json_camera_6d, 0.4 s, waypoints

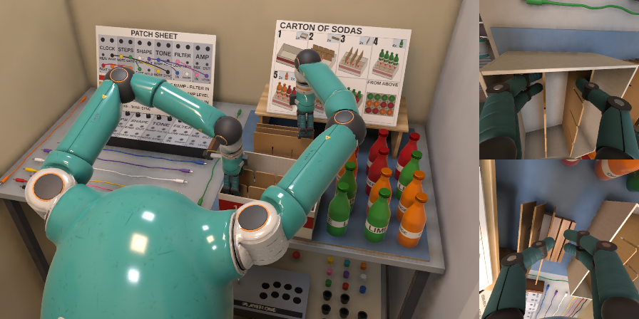R 196 -88 1373, 2 79 61, 10 61 -79, 13, tips 0 -15 145, 12 15 146, -12 14 146. L -6 62 1277, 9 57 82, 26 -81 53, 49, tips 0 34 145, 12 -32 147, -12 -33 146. Base. Camera 955, -2 -78 -63
{"right": {"position": [0.196, -0.088, 1.373], "rotation": [0.995, -0.079, 0.068, 0.102, 0.607, -0.788], "gripper": 0.013, "thumb": [0.000, -0.015, 0.145], "index": [0.012, 0.015, 0.146], "middle": [-0.012, 0.014, 0.146]}, "left": {"position": [-0.006, 0.062, 1.277], "rotation": [-0.961, -0.163, 0.224, 0.260, -0.806, 0.531], "gripper": 0.049, "thumb": [0.000, 0.034, 0.145], "index": [0.012, -0.032, 0.147], "middle": [-0.012, -0.033, 0.146]}, "base": [0.000, 0.000, 0.000]}

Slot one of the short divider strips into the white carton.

{"right": {"position": [0.202, -0.088, 1.390], "rotation": [0.976, 0.123, -0.178, -0.216, 0.616, -0.757], "gripper": 0.013, "thumb": [0.000, -0.015, 0.145], "index": [0.012, 0.015, 0.147], "middle": [-0.012, 0.014, 0.146]}, "left": {"position": [-0.006, 0.062, 1.277], "rotation": [-0.961, -0.162, 0.225, 0.260, -0.806, 0.531], "gripper": 0.050, "thumb": [0.000, 0.034, 0.145], "index": [0.012, -0.033, 0.146], "middle": [-0.012, -0.033, 0.146]}, "base": [0.000, 0.000, 0.000]}
